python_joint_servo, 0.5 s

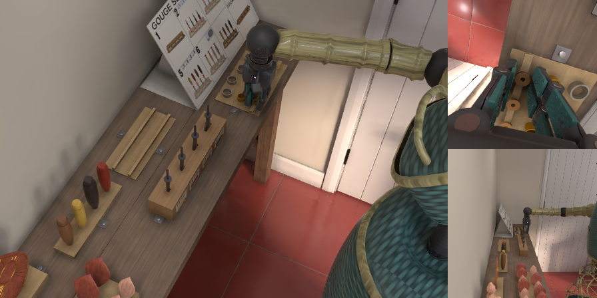R joints 61 52 115 101 73 94 -68, 750 -304 31, 0 0 -100, 93 38 0, 26. Torso joints 621. Base. Camera -61 630 1497, 41 -41 -81, -68 -74 3
arm.servo_j([1.068, 0.910, 2.007, 1.754, 1.281, 1.648, -1.194])
arm.gripper.move(0.026)
torso.move(0.621)
base.move(0.000, 0.000, 0.000)

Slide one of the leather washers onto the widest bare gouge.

arm.servo_j([1.068, 0.908, 2.005, 1.752, 1.280, 1.647, -1.191])
arm.gripper.move(0.016)
